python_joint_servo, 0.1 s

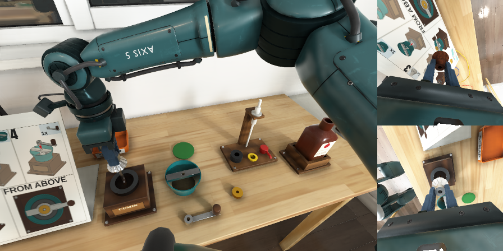R joints 114 -8 -106 80 -62 76 -16, 391 121 188, 0 0 -100, 99 13 0, 23. L joints 118 91 -94 125 -91 110 -92, 327 432 251, 13 20 -97, -84 54 0, 23. Torso joints 384. Base. Head -8 41. Camera 113 -11 500, 75 -10 -66, -14 -99 0
right.servo_j([1.992, -0.137, -1.855, 1.404, -1.085, 1.329, -0.278])
right.gripper.move(0.023)
left.servo_j([2.063, 1.592, -1.633, 2.181, -1.586, 1.928, -1.600])
left.gripper.move(0.023)
torso.move(0.384)
base.move(0.000, 0.000, 0.000)
head.move(-0.137, 0.715)

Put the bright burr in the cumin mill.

right.servo_j([1.979, -0.137, -1.860, 1.399, -1.087, 1.324, -0.283])
right.gripper.move(0.000)
left.gripper.move(0.000)
